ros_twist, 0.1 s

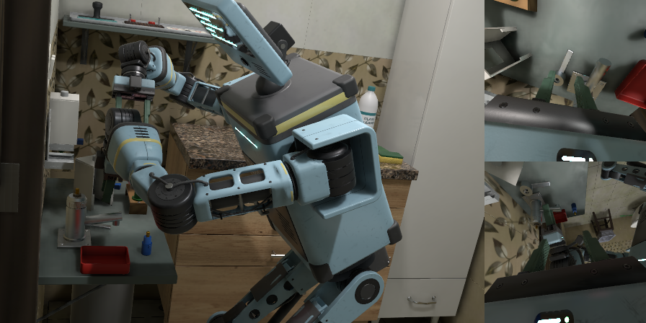R 409 -248 1037, 6 66 -75, -100 6 -3, 62. L 477 -139 871, 9 -24 -97, 6 97 -23, 36. Base. Camera 672 1279 1441, -35 -89 -30, -94 32 14

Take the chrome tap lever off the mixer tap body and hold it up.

right_twist: {linear: {x: 0.000, y: 0.000, z: 0.000}, angular: {x: 0.00, y: 0.00, z: 0.00}}
right_gripper: {position: 0.062}
left_twist: {linear: {x: 0.019, y: -0.050, z: -0.118}, angular: {x: 0.51, y: -0.49, z: -0.48}}
left_gripper: {position: 0.036}
cmd_vel: {linear: {x: 0.000, y: 0.000}, angular: {z: 0.00}}
